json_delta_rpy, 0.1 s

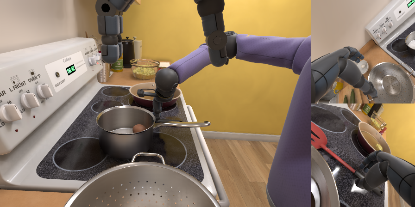R 481 -448 30, 0 2 -100, 0 -100 -2, 29, tips 17 19 105, 26 64 106, 7 64 106. L 495 15 347, 0 0 -100, -100 0 0, 83, tips 17 11 104, 26 -92 107, 7 -92 107. Camera 506 200 373, -2 -91 -41, -100 -1 7

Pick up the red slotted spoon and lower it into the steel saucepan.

{"right": {"position": {"x": -0.5, "y": -0.6, "z": -2.7}, "grip": 0.39}}
